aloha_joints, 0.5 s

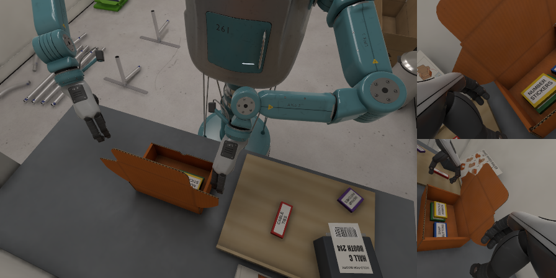R joints 115 63 -119 103 -76 33 167, 537 -260 963, 7 7 -99, 71 70 10, 40, tips 15 19 124, 21 74 125, 4 74 125. L joints 77 30 -86 108 34 -81 80, 521 85 878, 0 0 -100, -100 1 0, 67, tips 15 -6 124, 21 -88 125, 4 -87 125. Torso joints 287. Base. Camera 784 156 1499, -49 -20 -85, -34 94 -3
[1.344, 0.524, -1.509, 1.879, 0.590, -1.412, 1.401, 0.70, 0.015, -0.006, 0.124, 0.021, -0.088, 0.125, 0.004, -0.087, 0.125, 2.002, 1.098, -2.075, 1.792, -1.335, 0.568, 2.916, 0.41, 0.015, 0.019, 0.124, 0.021, 0.074, 0.125, 0.004, 0.074, 0.125, 0.287, 0.000, 0.000, 0.000]

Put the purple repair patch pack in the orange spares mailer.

[1.325, 0.980, -1.518, 2.090, 0.652, -1.128, 1.168, 0.70, 0.015, -0.006, 0.124, 0.021, -0.088, 0.125, 0.004, -0.088, 0.125, 2.003, 1.097, -2.076, 1.792, -1.337, 0.567, 2.919, 0.42, 0.015, 0.019, 0.124, 0.021, 0.074, 0.125, 0.004, 0.075, 0.125, 0.288, 0.000, 0.000, 0.000]
